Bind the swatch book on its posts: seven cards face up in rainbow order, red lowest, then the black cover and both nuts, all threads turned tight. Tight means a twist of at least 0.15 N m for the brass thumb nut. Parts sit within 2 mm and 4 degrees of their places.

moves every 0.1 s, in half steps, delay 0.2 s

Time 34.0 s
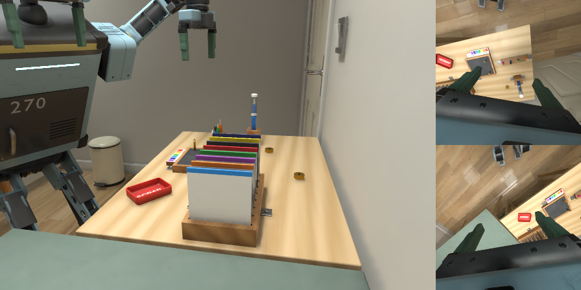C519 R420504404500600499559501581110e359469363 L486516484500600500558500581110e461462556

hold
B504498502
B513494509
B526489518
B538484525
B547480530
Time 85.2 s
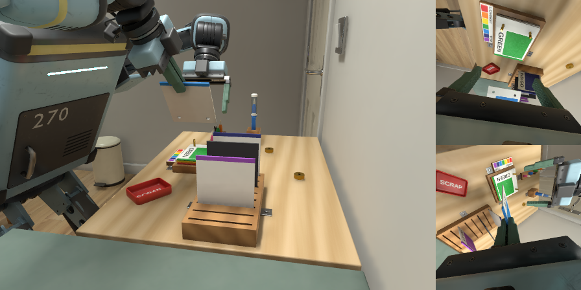C519 R483526410536578551516440579002e422492317 L489543440490582443598499481110e485498549

R502504535514500497500 L498476493485500504500
R502502521508500497500 L500486494490500502500
R502500510504500499500 L500494497494500500500
R500500503 L499498499
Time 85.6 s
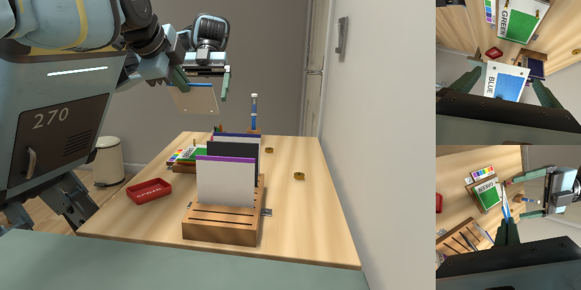C519 R484527420539569561514430570002e426495318 L488537438487572432598500481110e483501552

hold
hold
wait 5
L499508496
L497516489501500501500
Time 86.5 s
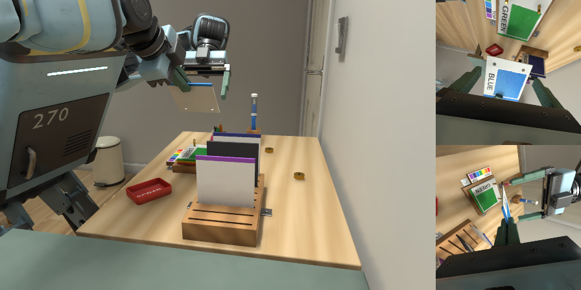C519 R484527420539568562514429569002e426496319 L488536438487571431598500481110e483501552

L496520485
L497518483e511492486
L497516486
L498512490
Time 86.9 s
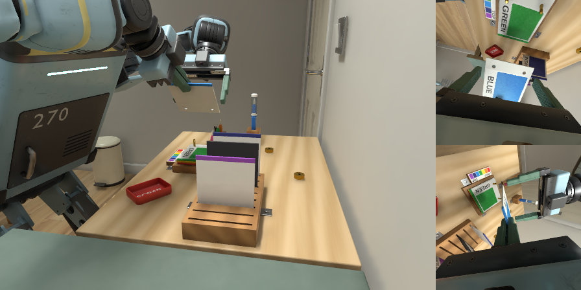C519 R484527420539568562514429569002e426496319 L488540435486571431598501481110e485500550

L497506494
hold
L500500500
L500500500500500500487
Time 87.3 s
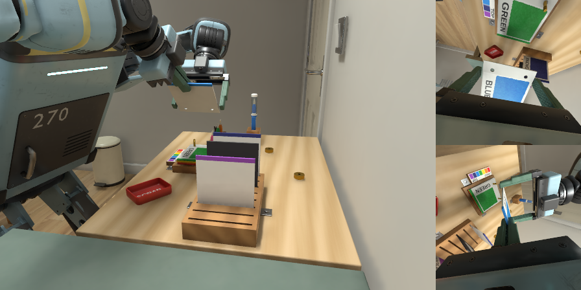C519 R484527420539568562514429569002e426496319 L487541433486571431598501481110e486500548

hold
hold
hold
R500500500500500500515
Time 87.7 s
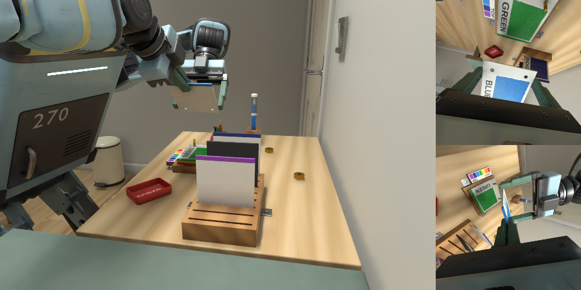C519 R484527420539568562514429569002e426496319 L487541433486571431598501481104e486500548

hold
L500500500500502500490
hold
R499498499 L500502503500500500500
